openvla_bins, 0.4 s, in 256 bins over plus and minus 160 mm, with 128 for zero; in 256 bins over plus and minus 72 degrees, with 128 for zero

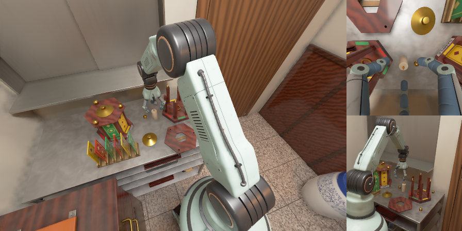R -114 -52 802, 0 63 78, -98 -15 12, 68, tips 0 -43 147, 36 20 147, -36 21 147. Base. Head -34 51. Camera 756, 0 -62 -78

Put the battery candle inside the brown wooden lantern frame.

121 123 159 128 136 137 93 128 134 128 125 126 128 131 126 128 128 128 128 128 128
